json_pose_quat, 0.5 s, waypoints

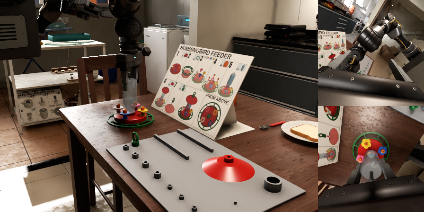R 491 -7 142, -1 0 -100, -91 -42 1, 52. L 442 98 412, 11 -99 -7, -92 -13 36, 110. Base. Camera -110 -943 422, 59 75 -31, 78 -62 0
{"right": {"position": [0.491, -0.007, 0.142], "rotation": [0.002, 0.843, -0.538, -0.002], "gripper": 0.052}, "left": {"position": [0.442, 0.098, 0.412], "rotation": [0.540, 0.625, -0.379, 0.417], "gripper": 0.110}, "base": [0.000, 0.000, 0.000]}

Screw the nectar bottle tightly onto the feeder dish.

{"right": {"position": [0.491, -0.008, 0.136], "rotation": [0.002, 0.627, -0.779, -0.002], "gripper": 0.043}, "left": {"position": [0.443, 0.097, 0.411], "rotation": [0.540, 0.626, -0.379, 0.417]}}
